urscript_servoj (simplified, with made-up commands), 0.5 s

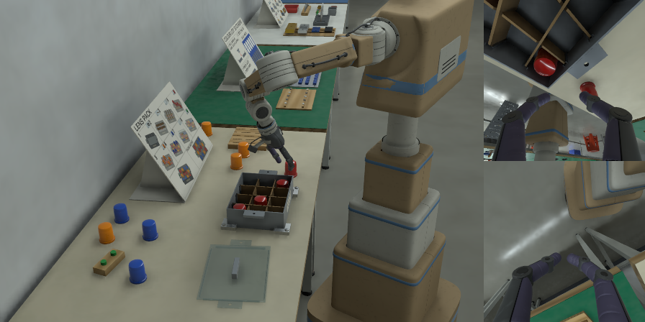R joints 90 54 -122 129 -64 -20 83, 249 -321 96, 0 1 -100, 21 98 1, 8, tips 0 -13 146, 0 12 146. L joints 87 69 -118 109 -55 11 -74, 256 347 100, -15 -36 -92, 93 -37 0, 47, tips 0 32 146, 0 -31 147. Torso joints 592. Base. Camera -597 1677 933, 54 -70 -46, -80 -59 -4
right: servoj([1.5718, 0.9384, -2.1270, 2.2523, -1.1106, -0.3439, 1.4462])
right: rq_move(238)
right: set_thumb([0.000, -0.013, 0.146])
right: set_index([0.000, 0.012, 0.146])
left: servoj([1.5256, 1.2114, -2.0563, 1.9088, -0.9620, 0.2005, -1.2964])
left: rq_move(161)
left: set_thumb([0.000, 0.032, 0.146])
left: set_index([0.000, -0.031, 0.147])
set_torso([0.592])
set_base([0.000, 0.000, 0.0000])

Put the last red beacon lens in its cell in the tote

right: servoj([1.5723, 0.9396, -2.1271, 2.2560, -1.1110, -0.3460, 1.4477])
right: set_index([0.000, 0.012, 0.147])
left: servoj([1.4791, 0.7459, -2.0098, 2.0730, -1.1009, -0.2699, -0.6614])
left: rq_move(165)
left: set_thumb([0.000, 0.031, 0.146])
left: set_index([0.000, -0.030, 0.147])
set_base([0.000, 0.000, 0.0004])
